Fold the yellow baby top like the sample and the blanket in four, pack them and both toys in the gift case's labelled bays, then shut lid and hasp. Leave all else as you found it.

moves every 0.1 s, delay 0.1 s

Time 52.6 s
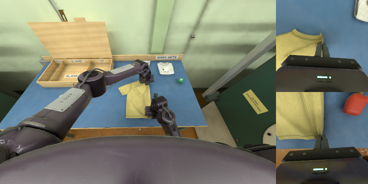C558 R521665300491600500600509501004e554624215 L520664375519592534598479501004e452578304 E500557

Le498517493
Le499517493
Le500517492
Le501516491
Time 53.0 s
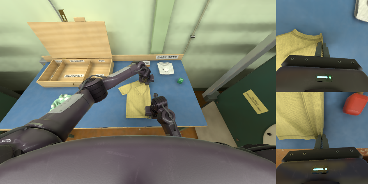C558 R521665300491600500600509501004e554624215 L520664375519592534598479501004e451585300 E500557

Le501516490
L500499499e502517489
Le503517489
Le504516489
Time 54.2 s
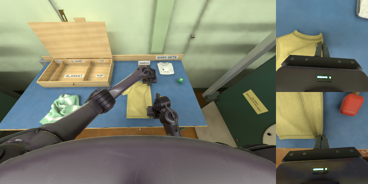C558 R523665300488599500599512501004e548622212 L522665375501592540600498501004e460593294 E500557

R504500499500500502510e486498499 L502500499503500507510
R503500499500500501505e492499500 L502499499502500504505
R503499500500500500511 L503498499501500501511
R503498500 L503499499
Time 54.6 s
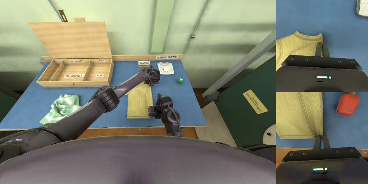C558 R525665300486599500599514501014e544622211 L523665375495590543600505501014e464591294 E500557

R503498499500500500509 L503499499500500500508
R503499499 L503498498
R503499499 L503498498500500500515
hold
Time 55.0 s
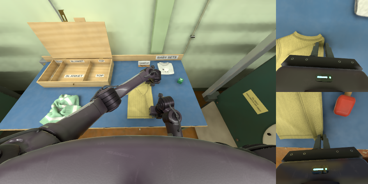C558 R527665300486599500599514501007e543621211 L525665375495590542600505501023e466590294 E500557

R500498499500500499516 L499498499
R499498499 L499497499
R499498499
L499498499
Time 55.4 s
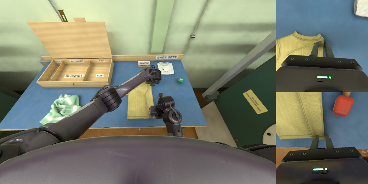C558 R527664300486599500599514501023e544622211 L525665375495590542600505501023e466590294 E500557

R499496499 L499496498500500499503
R500491499 L498490497499500497500
R500486499501500499504 L496486496498500495504
R500484499501500498500 L496484496498500494500
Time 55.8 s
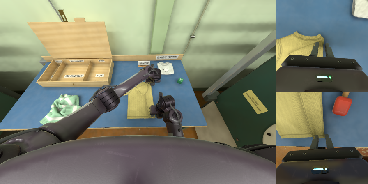C558 R527661300487599500599513501023e543622211 L525661374499591541600501501023e462591294 E500557

R500484499500500498505 L497484496499500493506
R500484500500500498500 L497483496499500493500
R500485499500500498500 L497484496498500494500
R501485499500500498500 L497484496498500494500
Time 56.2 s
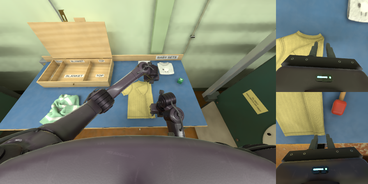C558 R527654300490599500599510501028e545622213 L524654373508592539600491501029e456595294 E500557

R501487499 L497486496498500495500
R500492499 L498492498499500497500
R499497499500500500503
hold
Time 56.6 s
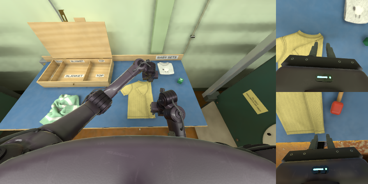C558 R528650300491600500600509501028e545623214 L523651373513592538599486501029e454596293 E500557

hold
hold
R499500499500500500503
hold
hold
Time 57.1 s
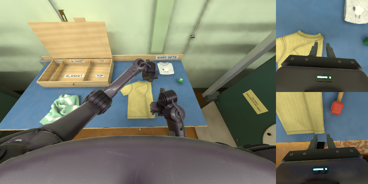C558 R528651300491600500600509501031e545623214 L523651373513592538599486501029e454596293 E500557

R490499499500500499500 L485499496499500500503
R480500499 L471499494497500501504
R474500499500500499500 L461501494496501502500
R470500500500500499500 L458501493495501502505e485510494
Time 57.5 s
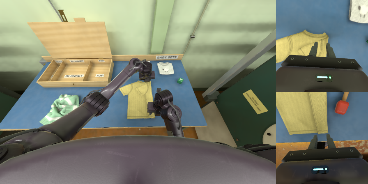C558 R520651300492600500600508501031e547624217 L513651371512593534599487501033e449599292 E500557

R468502499500500498500 L455502492494500502500
R468503499500500498503 L454503491494500502500
R467504499 L454504491493501503500
R467505499500500499500 L455505491493501503505
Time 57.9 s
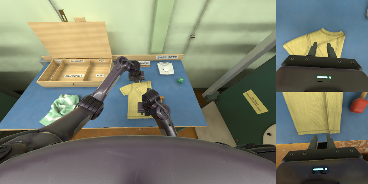C558 R506652300495600500600505501031e549625224 L493652368509596526600490501034e442602289 E500557

R471506499 L459507492493500503500e493501499
R475507499500500499500 L465506493494500502500e507508492
R476508499 L469508492493501502500e517511488
R477509499500500499500 L470511491492501503503e516508491
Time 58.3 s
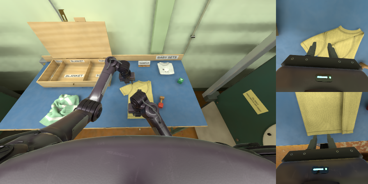C558 R495656300497600500600503501034e548626230 L477655365506598516600493502039e444606286 E500557

R479511499500500499500 L473512491493500503500e508504496
R482512499500500499500 L476511493494500503500e501502499
R485511499 L480511494494501503500e498500500
R488510499500500499500 L485510494494501503500e497500500
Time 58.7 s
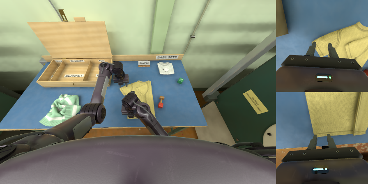C558 R486661300499600499600501501034e547626235 L466661362503600506600497501042e446607284 E500557

R491510499 L489509495496500502500e496500500
R493509499 L492508496497500502500e495500501
R496506499501500500500 L495505497498500501500
L498501498499500501500
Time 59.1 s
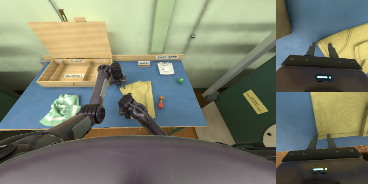C558 R483665300500600500600500501034e546626238 L462665361500600501600500501042e445607284 E500557

R501500499500500500500
L501499499500500500500
hold
hold
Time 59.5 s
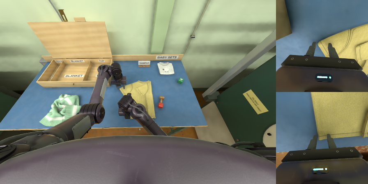C558 R483665300500600500600500501034e546626238 L462665361500600500600500501042e445607284 E500557

R500501499 L502500498
R500503499 L503503499
R500504499 L504506499
R500503499 L504506499
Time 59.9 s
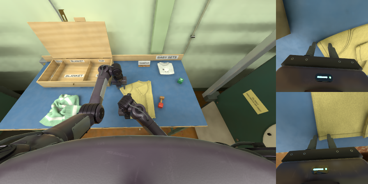C558 R483666300500600500600500501034e546626238 L463667361500600500600500501042e444607284 E500557

R500502499 L504505499
R501502499 L502504499
R501503500
R501503500
